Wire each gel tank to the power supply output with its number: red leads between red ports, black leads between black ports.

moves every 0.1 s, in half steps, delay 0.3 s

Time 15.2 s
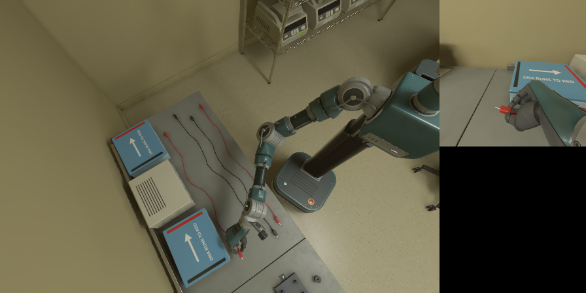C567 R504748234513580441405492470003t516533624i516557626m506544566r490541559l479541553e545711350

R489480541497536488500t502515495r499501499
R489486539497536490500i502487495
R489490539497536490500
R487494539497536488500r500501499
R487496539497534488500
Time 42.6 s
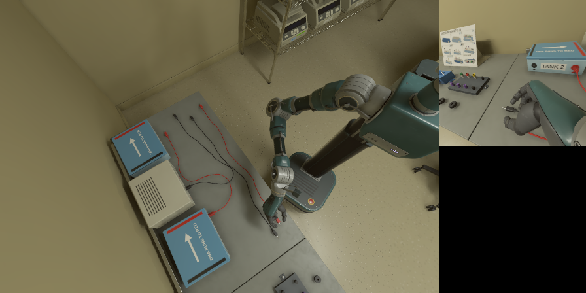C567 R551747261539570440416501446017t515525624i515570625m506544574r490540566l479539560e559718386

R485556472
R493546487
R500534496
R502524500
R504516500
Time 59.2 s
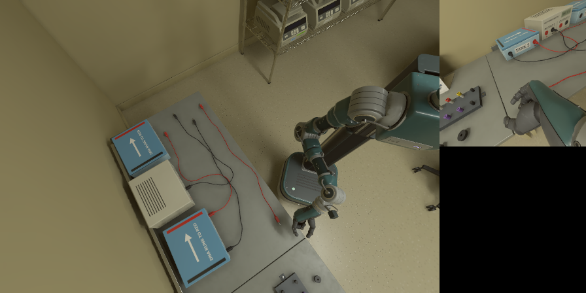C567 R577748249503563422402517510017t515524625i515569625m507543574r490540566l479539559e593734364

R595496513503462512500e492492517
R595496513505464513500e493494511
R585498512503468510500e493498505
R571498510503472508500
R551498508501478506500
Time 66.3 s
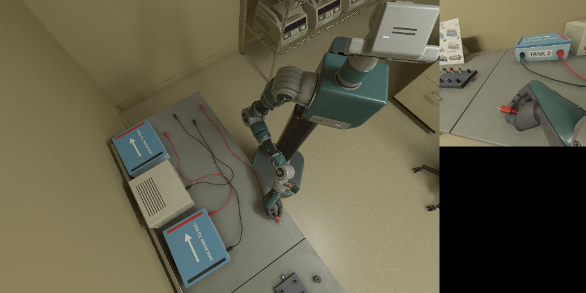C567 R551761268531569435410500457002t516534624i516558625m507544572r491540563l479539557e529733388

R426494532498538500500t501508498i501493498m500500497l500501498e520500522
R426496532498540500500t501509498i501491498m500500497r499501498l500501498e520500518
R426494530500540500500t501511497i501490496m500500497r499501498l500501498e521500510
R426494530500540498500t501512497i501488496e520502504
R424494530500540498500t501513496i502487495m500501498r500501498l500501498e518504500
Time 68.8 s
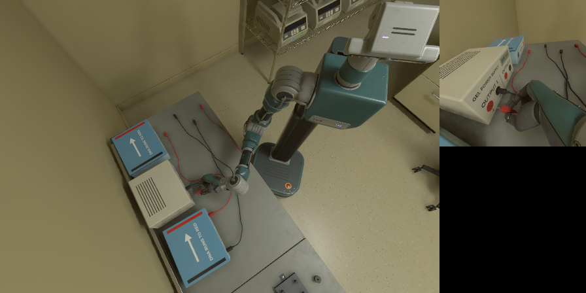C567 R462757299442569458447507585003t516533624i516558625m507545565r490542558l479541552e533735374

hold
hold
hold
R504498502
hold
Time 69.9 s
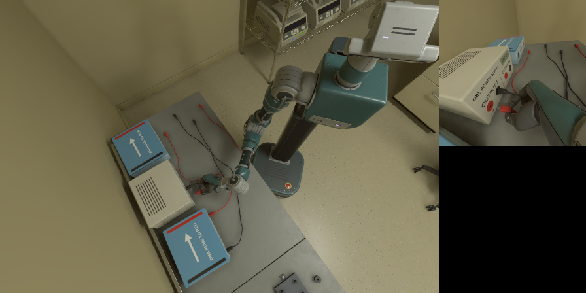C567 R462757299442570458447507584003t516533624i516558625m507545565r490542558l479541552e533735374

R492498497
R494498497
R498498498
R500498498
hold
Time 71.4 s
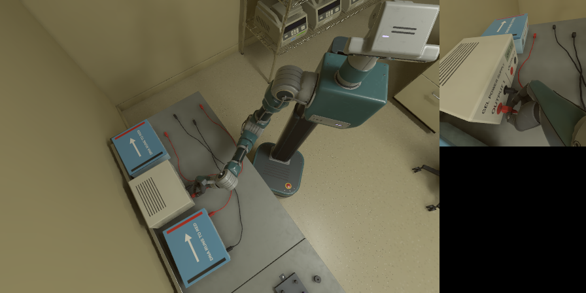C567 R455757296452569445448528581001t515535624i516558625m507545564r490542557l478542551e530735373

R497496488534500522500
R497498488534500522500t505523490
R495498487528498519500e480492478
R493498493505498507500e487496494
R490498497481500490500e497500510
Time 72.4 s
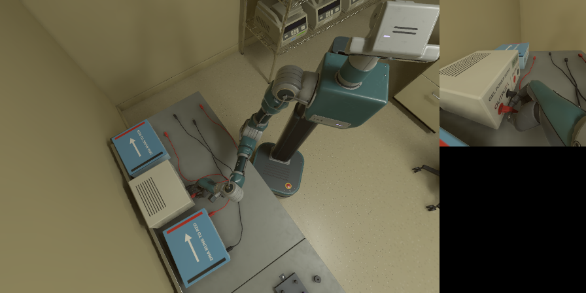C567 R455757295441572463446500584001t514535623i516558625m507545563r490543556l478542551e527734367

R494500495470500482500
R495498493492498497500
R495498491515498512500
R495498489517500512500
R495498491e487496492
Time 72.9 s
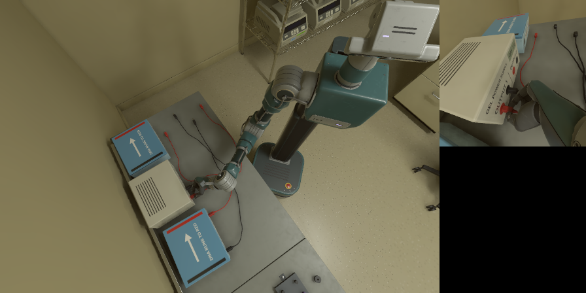C567 R454757295453568443449532580001t514535623i516558625m507545563r490543556l478542551e530735371

hold
hold
R500498496
R506498501
R508498501
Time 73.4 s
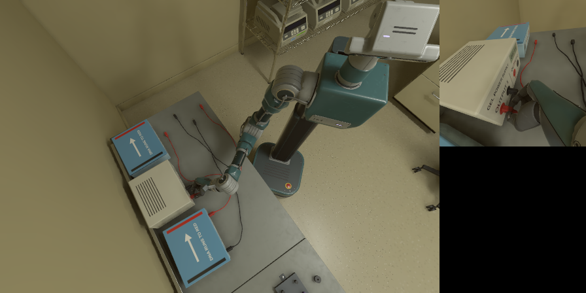C567 R454757295449570449448522582001t515535623i516558625m507545563r490543556l478542551e528734370

R508498501t504518493i503481492
R506498501t501506498i501494498
R502498498t499500500i500501500
R502498500t499499500i500501500
Rt500498500i500501500
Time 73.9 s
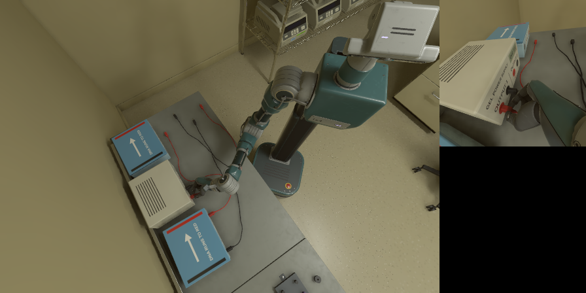C567 R455757295449570449447522582001t517535623i516558625m507545563r490543556l478542551e529734371

R504498502t500497500i500501500
R506496503t500494500i500505499m500500502r500499501l500499501
R507488505t499492500i499509499r500500503l500500503
R511478507t499493501i499507500m499499507r500499504l500499504
R521466512m499500506r500499503l501497504
R526462517m499500506r501497504l501498505
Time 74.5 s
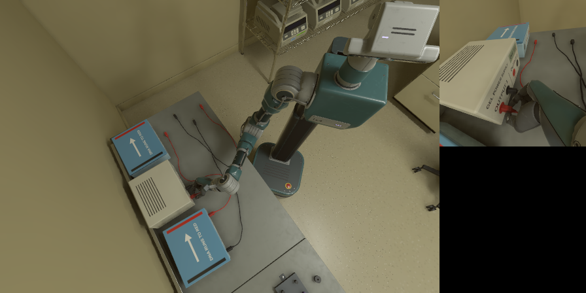C567 R455757295449570449447522582007t516531624i516563625m507545563r490543556l478542551e529734371

R519472512r500498504
Rm500500502r500499505
Rm500500502r500500502l500500502
Ri500499500m500500502r500500502
R500494504m500500502
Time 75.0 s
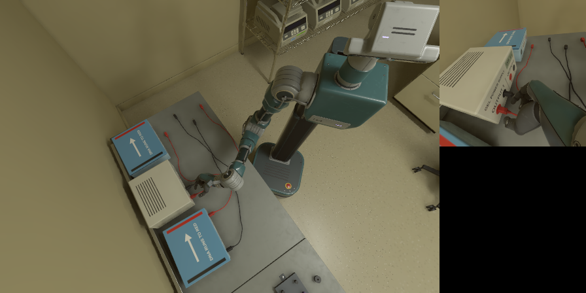C567 R459750298449570449447522582018t515524625i515570625m506544571r490540563l479539558e531735373

R489470525500510500500m500500502e486496500
R474448549498522498500e480496498
R460454570496530498500e484496498
R452476581496536498500e490498503
R452490585496538498500e491496505
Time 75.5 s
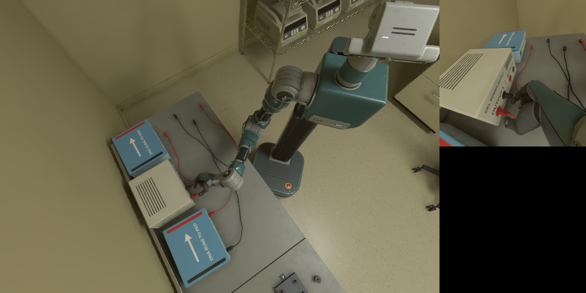C567 R458747299448570451450522584017t515524625i515570625m506544573r490540566l478539560e530735373

R452496585494540497500e492498499
R450498585494540497500e504502480
R450498585496540498500e501500474
R450498585496538498500e495498469
R450498587496538498500e490496467
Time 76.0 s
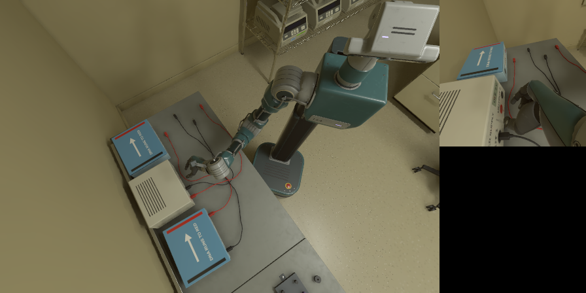C567 R445741321437570466479527594017t515524625i515570625m506544574r490540566l478539560e527734373

R450498585496540498500e478492467
R450496585496540498500e470488460
R448496585496540498500e468484450
R448496585496538498500e459478453
R448498585496538498500
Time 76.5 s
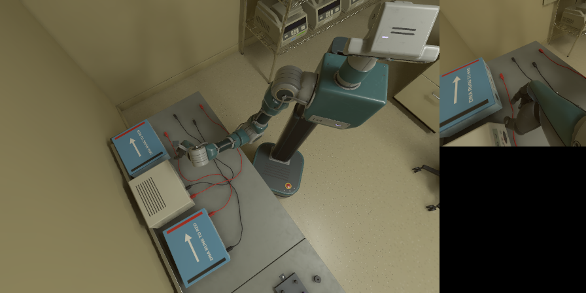C567 R431741345431571487514531594017t515524625i515570625m506544574r490540566l478539560e526733366

R450498585496538498500e438468479
R455502577496534498500e442466475
R463508562498528498500
R477514542500520500500
R489518527500512500500
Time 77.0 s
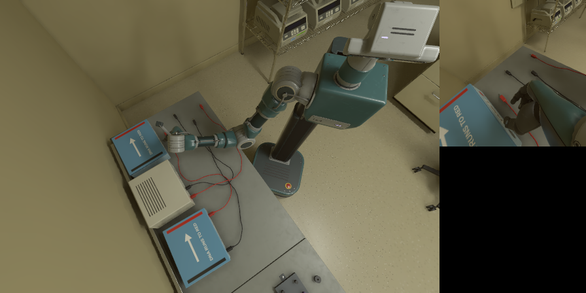C567 R417742368432573509547534582017t515524625i515570625m506544574r490540566l478539560e514727356

R497512512
hold
hold
hold
hold
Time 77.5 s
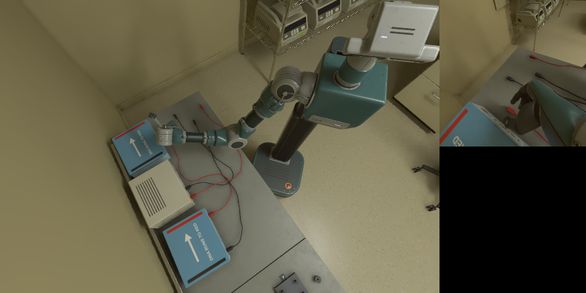C567 R411746379436574518560534573017t515524625i515570625m506544574r490540566l478539560e507723355

R499522506505508491500
R495546509510516479500
R493558511515518476500
R495558511513516477500
R499552508508510485500
R504542504503506494500
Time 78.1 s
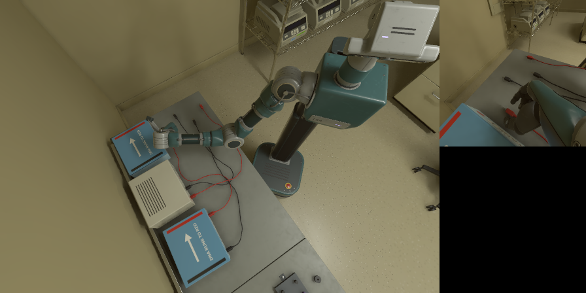C567 R410752380445579527568524570017t515524625i515570625m506544574r490540566l478539560e503720355

R512526503500504498500
R515512506500506500500
R521504508500508500500
R525500511500512500500
R525498509500518500500
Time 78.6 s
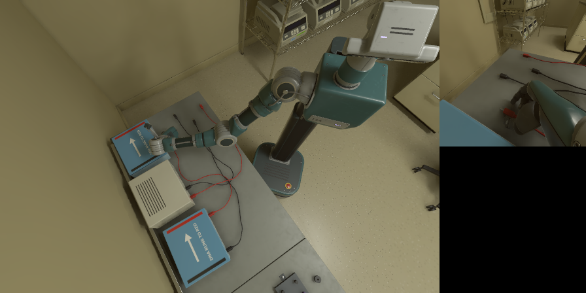C567 R411764382455582535575514565017t515524625i515570625m506544574r490540566l478539560e495714355

R521498508500520500500
R511502505500516500500e483482490
R502508500e481480488
R500506498500502500500
hold
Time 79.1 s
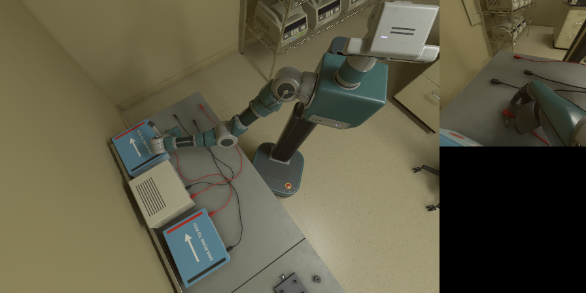C567 R416764384460582541583514554017t515524625i515570625m506544574r490540566l478539560e496715354

R502502500
hold
hold
R500496498496506500500i499498500
R500490496494514499500
R498490498494522499500
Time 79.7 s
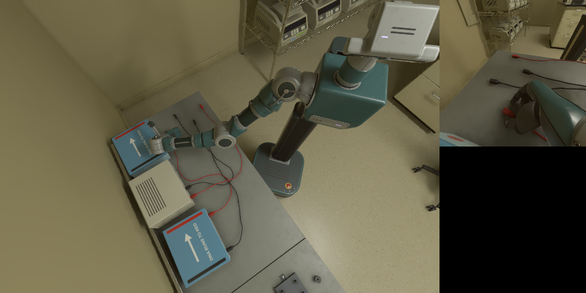C567 R416765384461582542584513552017t515524625i515570625m506544574r490540566l478539560e494713353

R500496498494524497500i501500500
R502498502494520497500e458450499
R504500500496510500500e473462487
hold
R504498498500500500500i499500500
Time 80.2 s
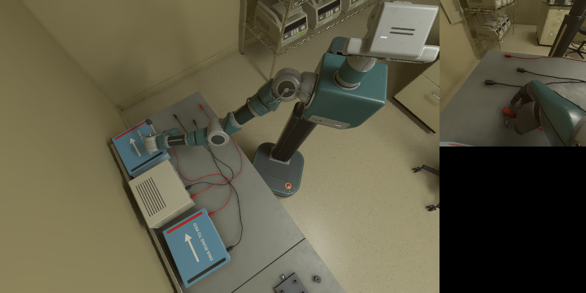C567 R415765383469584544592513538017t515524625i515569626m506544574r490540566l478539560e487706353

hold
R504498502
hold
hold
R506496501
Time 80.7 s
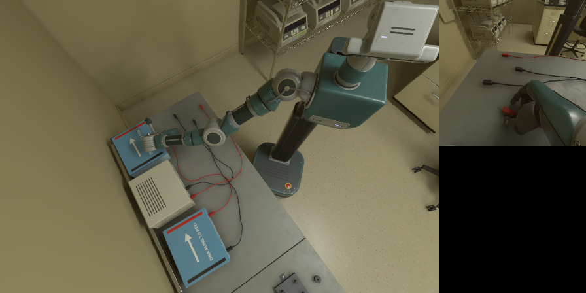C567 R415765382471585544593514535017t515524625i515569626m506544574r490540566l478539560e485701351

R508496501
hold
hold
hold
R502502502498496500500
R498504502496492500500
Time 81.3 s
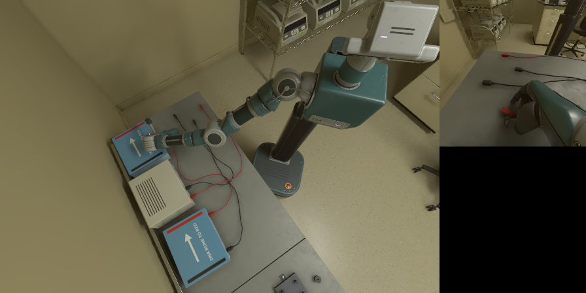C567 R415765382471585544593514535017t515524625i515569626m506544574r490540566l478539560e485702350

R500504500
hold
hold
R498502500t500506500i500494500
R496500500
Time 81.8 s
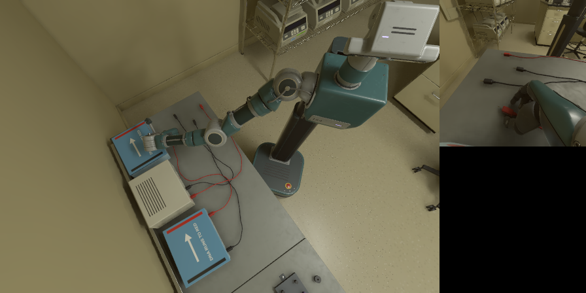C567 R415765382470586542592514538017t515524625i515570626m506544574r490540566l478539560e485702351

R498500500t500506500
Rt500505500i500494500
Rt500505500i500494500
Rt500505500i500494500
Rt500505500i501493500
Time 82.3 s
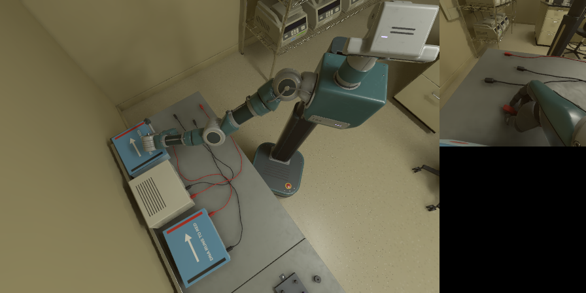C567 R414765382470586541591514538009t515530625i515565626m506544574r490540566l478539560e484701351

Rt500503499i501495499
R504500500t501509497i502490497m500500498r500501498l501500498
Rt501513495i502487495m500500497r500500497
Rt501512496i501490496l501500497
R504496502t501510497i501491497m500500497r500500497l501500497
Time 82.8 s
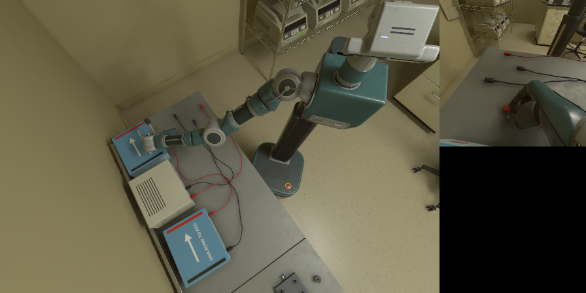C567 R414765382470586541591514538003t515533625i516559626m506544574r490540566l478539560e485701351

R504482500t501506498i501494498m500500497r500500497
R506466499500498500500m500500497r500500497l500500498
R514454487498488500500m500500497r500500497l500500498
R523456474498476502500m500500497r500501498
R530470465496466502500t501507498m500500497l500501498e566546451
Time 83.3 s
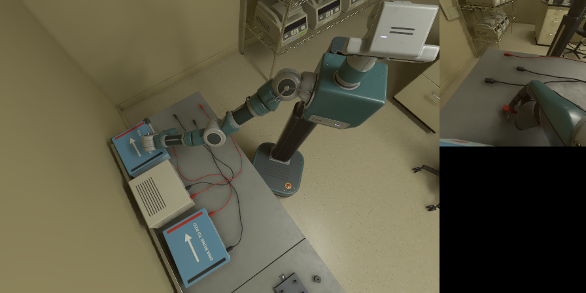C567 R414763382470586541591514538002t515534624i516559626m506544570r490540561l479539556e485701351

R531484461496462502500t501509498i501491497m500500497r500501499e567544459
R531492459496462502500t501510497i501490496m500500497r500501498l500501498
R531496461496462502500t501508498i501491497
R531496461496462502500t501506498i501494498r499501499l500501499
R531496461496462502500r499501500
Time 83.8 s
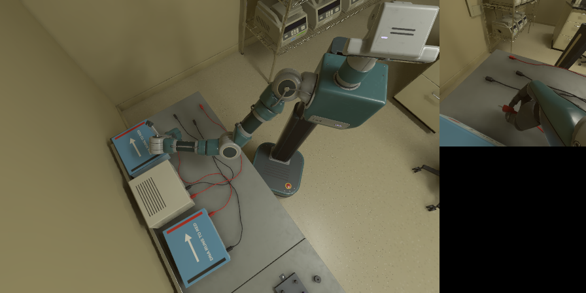C567 R419756373460587529578517560002t515534624i516559626m506544565r490541559l479540553e500712340

R531494461496462502500m500500501
R529494461494462501500
R529494461494462503500
R529496461494462503500
R531496461496462502500
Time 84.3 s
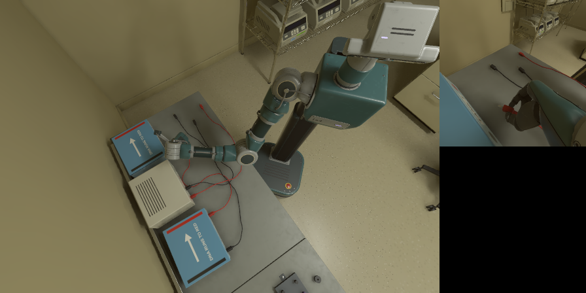C567 R427755362452587509553520583002t515534624i516559626m506544564r490542557l478541552e517721335

R529496461496462502500
R528496463494462501500
R526494463494462501500e539520529
R528494463494462501500e530528554
R528496463494462501500i501493498l501500501e525530565
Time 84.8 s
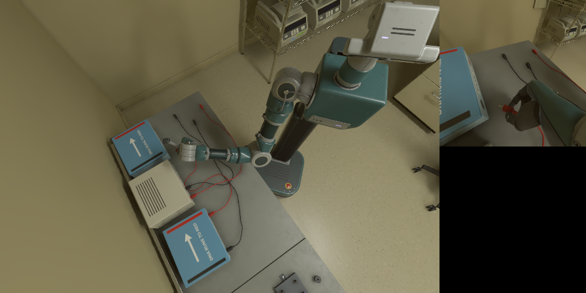C567 R433754351451586488521525595002t515534624i516559626m506544565r490542557l478541552e532727335

R529496461494462501500t501508498i501491497l501500500e521524561
R527496461494462501500t501510498i502490497m500501499r500501499e515518560
R529496461494462501500t501508498i501491497l500500499e516514550
R527496461494460501500t501509497i502490496e510512552
R525498461494460501500t501508498i501491497m500500499r500501499e501512564
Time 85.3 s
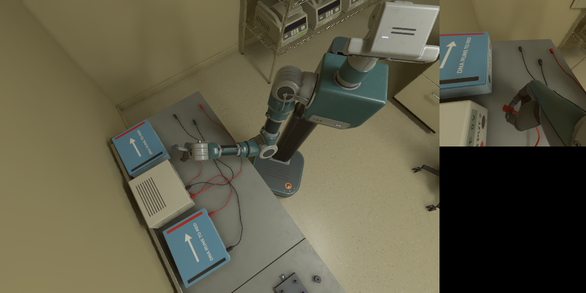C567 R440752339457584467487530594002t515534624i516559625m506544565r490542558l479541552e541733347

R522504462496464502500t501506498i501493498e489510575
R514520469496472502500t501508498i501492498e484506569
R503534476496480502500t501510497i501490497e482502554
R496526483t501511497i502488496e480498536
R495508493t501512496i502487495e479496522
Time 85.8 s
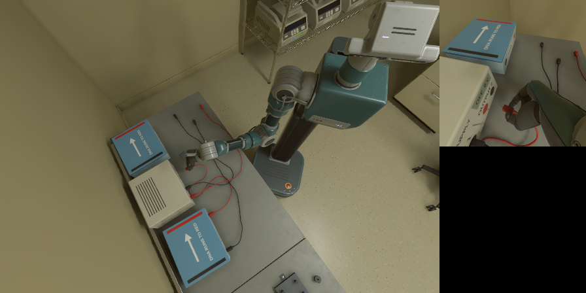C567 R447753328470582451456533583002t515534624i516559625m506545563r490543556l478541551e543736363

R496500498500500500500t501511497i502488496e480496516
R500500500t501506498i501493498e484498514
Ri501494498m500500501r500499500e489498511
Rr500499501l500500501
hold
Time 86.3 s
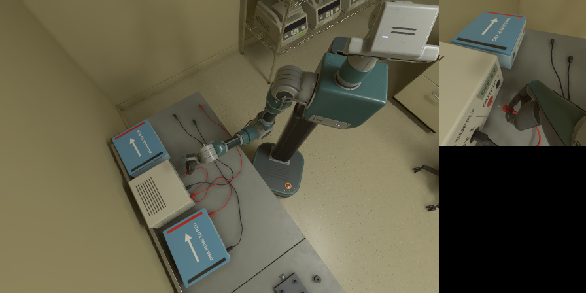C567 R446757324473581449450534580002t515535624i516559625m506545563r490543556l478541551e538736372

Rt501506499m500499501
hold
hold
R500498502
hold
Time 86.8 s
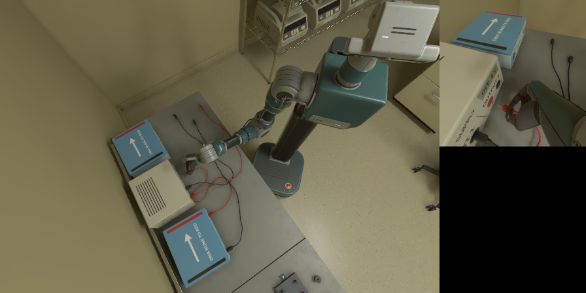C567 R445757324473581448450534580002t515534624i516559625m507544564r490542557l478541552e537736374

hold
R502500500
hold
hold
R492496497500494500500e483498508
R481494494498490502500e470494517
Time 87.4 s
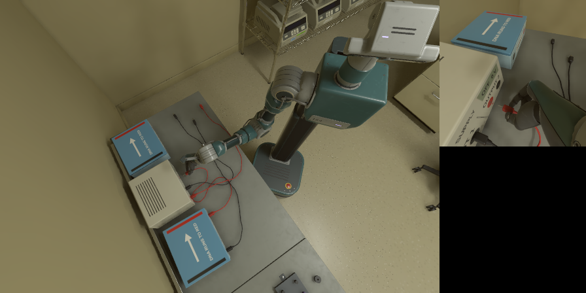C567 R445757324473581448450534580002t515534625i516559625m507544565r490542557l478541552e537736374

R478496495498492502500e465492520
R484498496500494500500e472492515
R493498495e481494506
R494496495e488498501
R498498498
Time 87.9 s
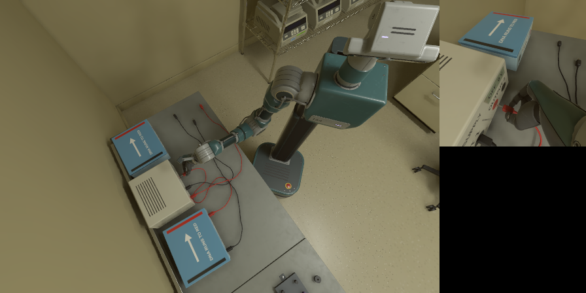C567 R441757323476581447446534577002t515534625i516559625m507544565r490542557l478541552e532735376

R498498498
R498498498
R498498500
hold
hold
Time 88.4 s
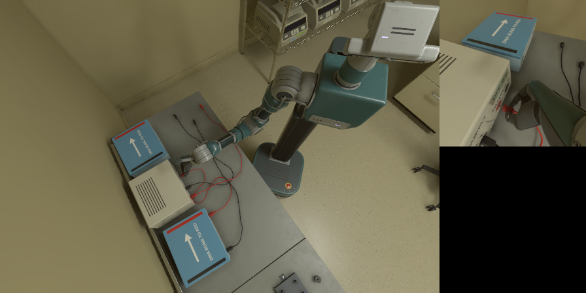C567 R440757322476581447445534576002t515534625i516559625m507544565r490542557l478541552e529734377

hold
R496500500485502494500t502510497i502490497l501500500
R492502499469502486500t502512496i502488496m500501499
R490502499464502482500t503513495i502487495r500500499l501500499
R490502497470500482500t503515495i502484494
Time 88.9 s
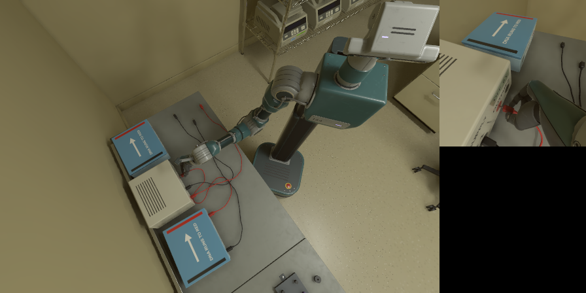C567 R439756322477581446446535576002t515534624i516559625m507544565r490542557l478541552e529734376

R493500491492500497500t504517494i503481493m500500499r500501499
R497496490519500512500t504520493i504479492r500501499
R500494486530500520500t506523491i505477490l500501500
R498496484534500522500t506525489i505474488
R498496484533500524500e488496499
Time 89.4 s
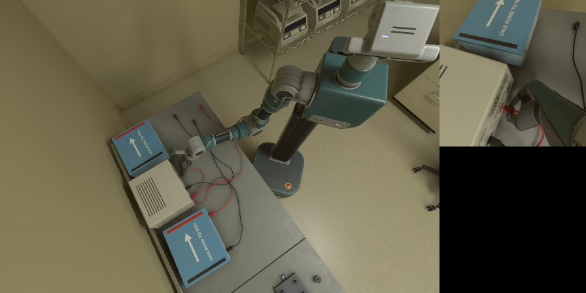C567 R438757322483572432451553569001t513536624i516559625m507545563r490543557l479541551e529734375

R498496484533498524500
R496498485533498524500t507524490
R496498485528500521500
R493498489505500507500
R489500495481500490500
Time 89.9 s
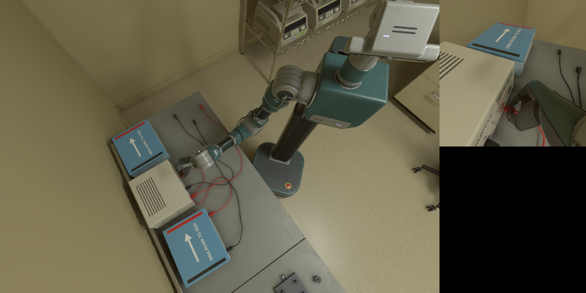C567 R438757321469585457443520580000t513536623i516559625m507545563r490543556l478542551e527734375

R486500496468498482500
R487502494464498480500
R487502492464500480500
R487502490464500480500t505524490e492498497
R487502490464500480500
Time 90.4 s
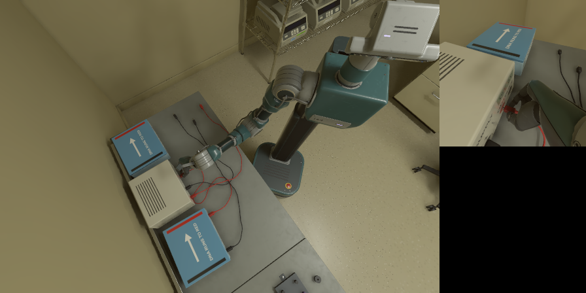C567 R437757321472583451444527579001t513536623i516559625m507545563r490543556l478542551e527734374

R487500488470500484500
R489498487492498499500
R492496485515498512500
R492496485517500514500
hold
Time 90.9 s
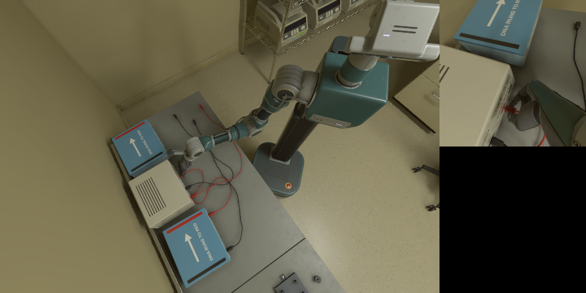C567 R437757321485570430452557567000t510536623i516559625m507545563r490543556l478542551e527734374

hold
hold
R496498496t508523491i505475489
R500498502500500500500t506517494i503482493
R500498502t501506498i501494498
Rt499500500i500501500
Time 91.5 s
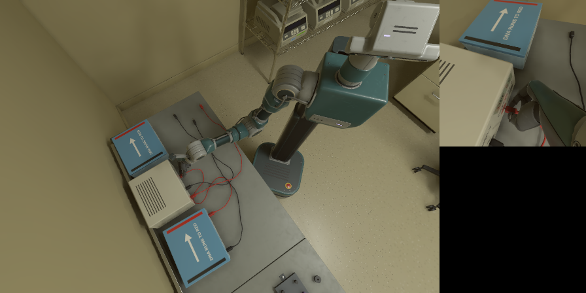C567 R436757321481575437449547572000t510537623i516559625m507545563r490543556l478542551e527734374

Rt499499500i500501500
Rt500499500i500502500
Rt501499500i500502500
Rt502496500i500505500m500500502r500499501l500499501
Rt504496500i499504500r500500503l500500503
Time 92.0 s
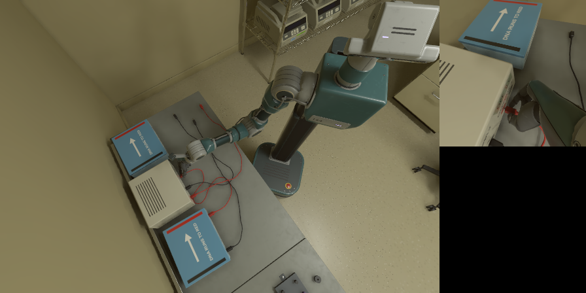C567 R436756321481575437449548572004t509534624i516560625m507545563r490543556l478542551e527734374

Rt505496500m500499507r500499504l500499504
Rm500499504r500497505l501498506
R504498500t502499501m500497505r500498506
R508498501508502503500m500499504l500499502
R512498503515506508500r500500502l500500502
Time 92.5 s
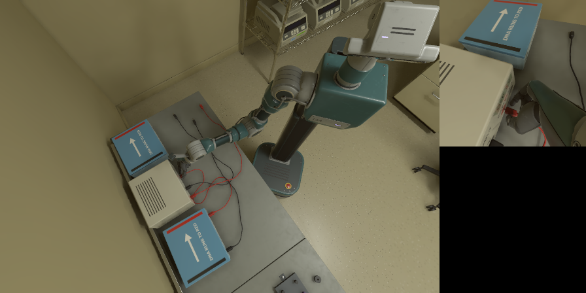C567 R436757321481575437449547572010t512529624i515565625m507544566r490543559l478542554e527734374

R514498504517506510500t501501500r500500502
R514498504515506508500m499501502
R510500503509504505500l501499501
hold
Rm500501501
